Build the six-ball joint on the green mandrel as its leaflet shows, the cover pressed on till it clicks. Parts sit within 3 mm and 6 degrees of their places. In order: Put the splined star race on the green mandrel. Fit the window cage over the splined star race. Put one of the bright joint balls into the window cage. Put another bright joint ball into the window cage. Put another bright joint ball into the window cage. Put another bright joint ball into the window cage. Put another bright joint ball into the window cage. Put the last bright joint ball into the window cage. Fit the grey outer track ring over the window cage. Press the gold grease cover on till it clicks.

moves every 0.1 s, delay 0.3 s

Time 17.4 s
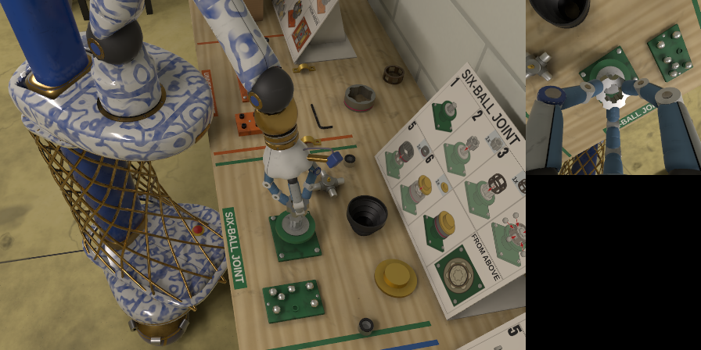C550 R517687390521597485423507437028t500477645i517510646m480511646e457571440

hold
hold
R500500501497500501500
R500501502494501502500
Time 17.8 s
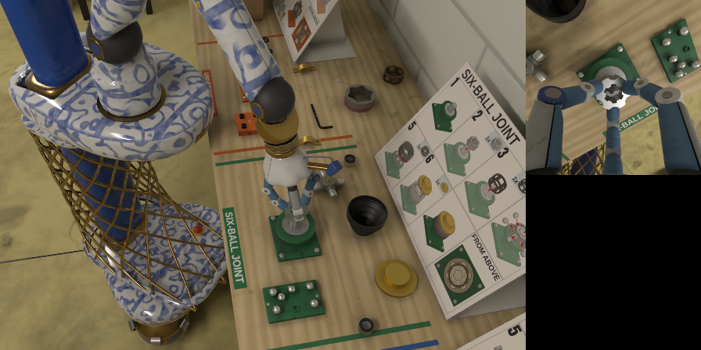C550 R517690390519597486423506437028t500477645i518510646m480511646e460574438

R501503503493501502500
R501504502492500502500
R501504501493500501500t499514494i487492493
R500504502496500501500t499514494
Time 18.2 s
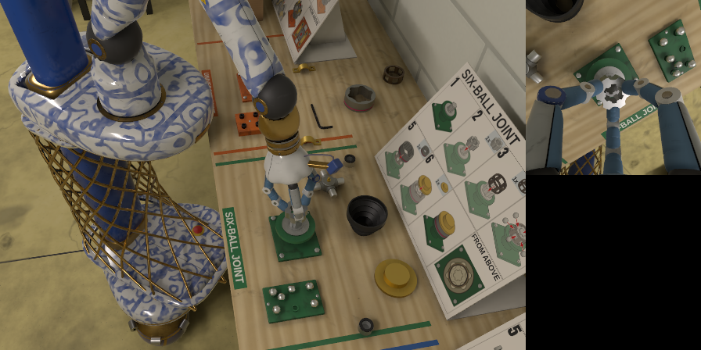C550 R517691390518596480422501437028t500477645i518510646m480511646e461573440

R500505501498500501500t499514494
R500507500t499514494m520485488
R500509500t499514494
R500509500t499514494
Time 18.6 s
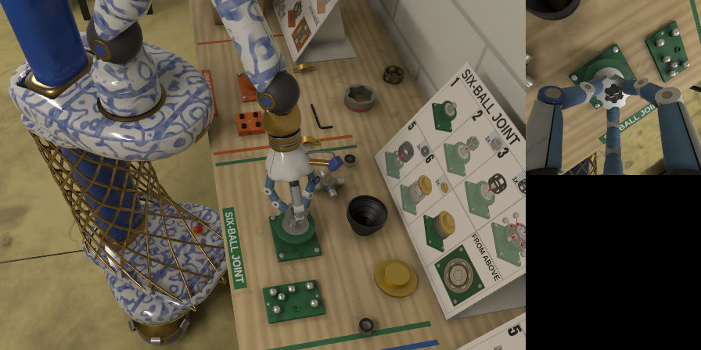C550 R517693391516595473422495437028t500477645i518510646m480511646e465574445

R500509500
R500509500
R500505500
Rt499514494i486493493m519486489
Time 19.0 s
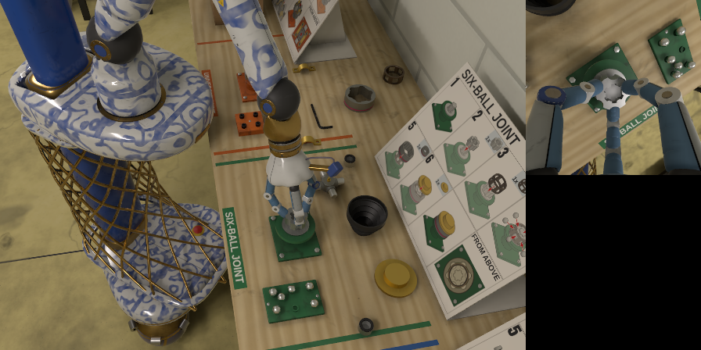C550 R517697390515595472422494437028t500477645i518510646m480511646e468576445

R500501500
hold
Rt499511496i490495495m514489492
Rt500504499i496498499m505496498
R500500500t500499500i501500500m499500500
Rt500499500i501501500m499500500
Rt500498500i502501500m499500500
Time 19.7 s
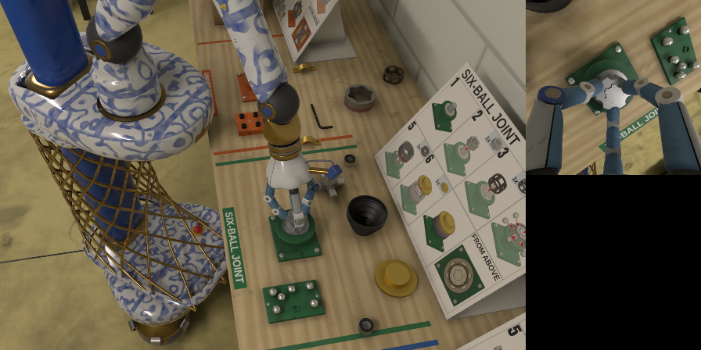C550 R517699391516595472422494437029t500477646i518510646m480511646e469577444

Rt500498500i503502500m498501500
Rt500494500i508505501m495503500
Rt500488500i515509500m489506499
Rt500484500i518510500m486508500
Rt500489500i512507500
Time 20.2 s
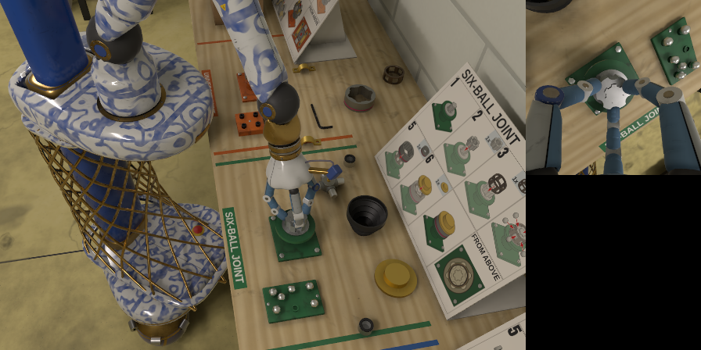C550 R517699391516595472422494437033t500474646i519511646m478513646e469577444

hold
Ri501501500
hold
hold
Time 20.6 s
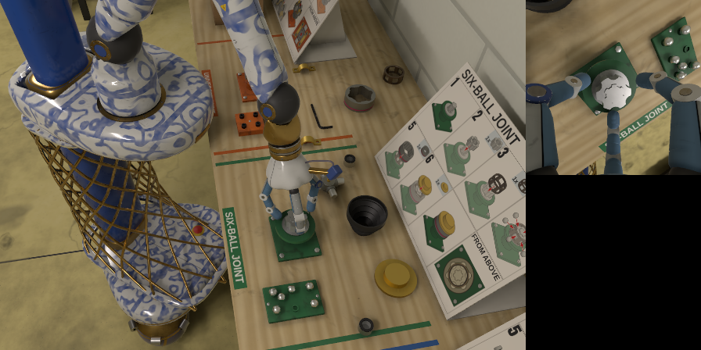C550 R517699391515595472422494437066t500459646i536521646m465520646e469577444

R500498500
R500490500
R501481503500499499500
R507476514501495498500
R514475525502490498500
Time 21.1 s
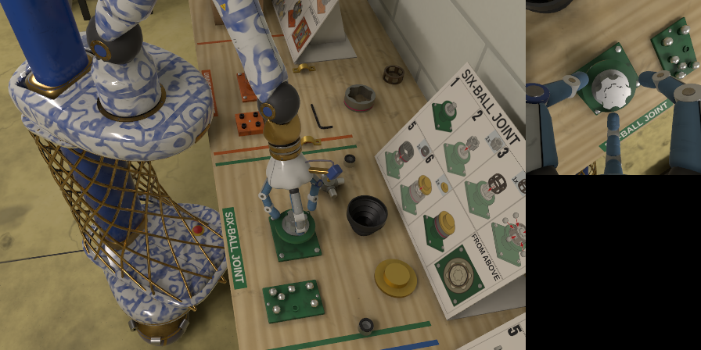C550 R517698391515595472422494437070t500458646i537522646m463521646e469577444

R519479535503487497500
R523484543503486496500
R526487546503485496500
R526489547502484496500
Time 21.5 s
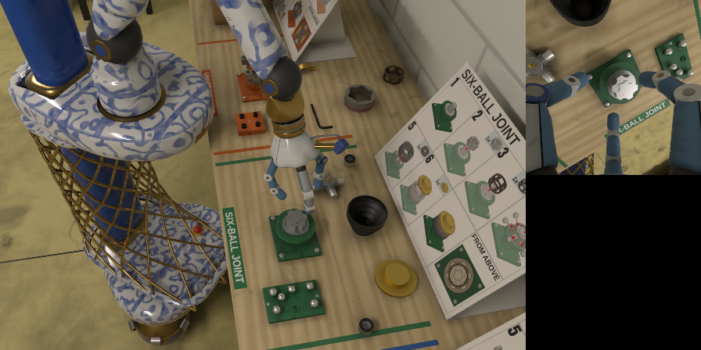C550 R522688398521595476429498430070t500458646i537522646m463521646e463572448

R526492547501485495500
R526494547501485495500e499499504
R526495548501485496500e502500504
R526497547500486497500e506502507
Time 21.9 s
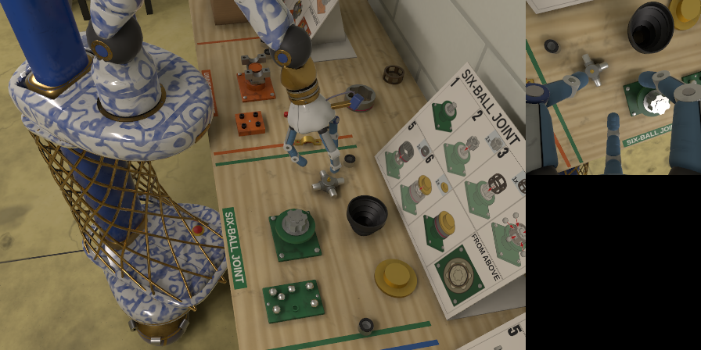C550 R533682419531594484447504415070t500458646i537522646m463521646e458569452

R527498548499485497500
R527499548499485497500
R526500548498486498500
R526501548497487499500
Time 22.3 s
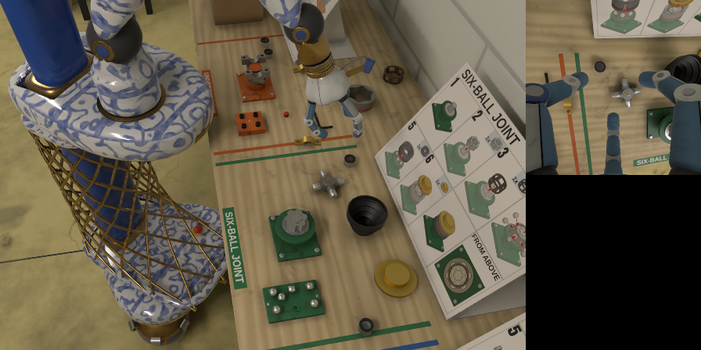C550 R545681440539592492467506406070t500458646i537522646m463521646e459569456

R527502548497486499500
R527503547497486500500
R527504548496486500500
R527505548496486501500
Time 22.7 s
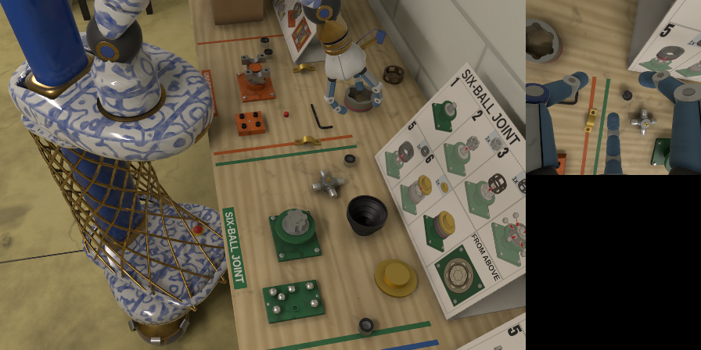C550 R556681462542591497488502401070t500458646i537522646m463521646e466572462

R526506547496487502500
R526508547495487502500
R526510548495486503500
R526512547495486503500
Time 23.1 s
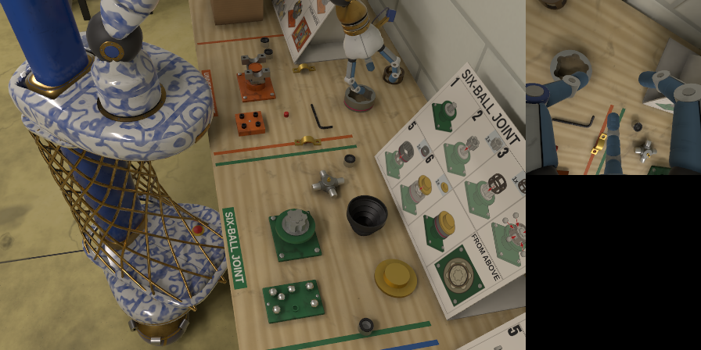C550 R568683483540592500509496401070t500458646i537522646m463521646e475578470

R526515544495487503500
R525518544495487504500
R522520538496488504500
R518520530497490503500
